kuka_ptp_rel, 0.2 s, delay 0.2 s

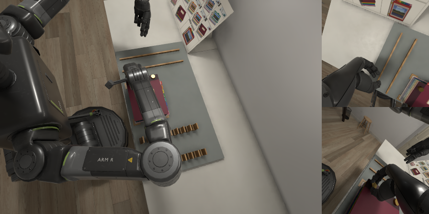R joints 112 30 -110 117 96 -36 1, 380 22 880, 0 0 -100, 12 99 0, 10, tips 14 33 123, 24 56 125, 7 60 125, -10 40 60, -21 39 54. L joints 95 42 -75 79 97 -103 91, 519 200 947, -44 -59 -67, -42 -53 74, 15, tips 15 -32 125, 24 -62 126, 6 -62 126, -10 -41 66, -21 -40 59. Torso joints 216. Base. Camera 292 -346 1592, 22 25 -94, 90 -42 9

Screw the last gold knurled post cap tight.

R: PTP_REL {A1 -0.88, A2 -1.22, A3 1.91, A4 3.46, A5 -11.97, A6 -8.76, A7 22.58}
R: GRIP(0.0)
R: SET_thumb({thumb_x 0.3, thumb_y 1.8, thumb_z -0.7})
R: SET_middle({middle_x 0.0, middle_y -1.2, middle_z -0.4})
R: SET_ring({ring_x 0.1, ring_y 0.9, ring_z -1.2})
R: SET_little({little_x -0.3, little_y 0.8, little_z -1.0})
L: PTP_REL {A1 0.07, A2 -0.01, A3 0.02, A4 -0.02, A5 0.02, A6 -0.05, A7 0.00}
L: GRIP(14.5)
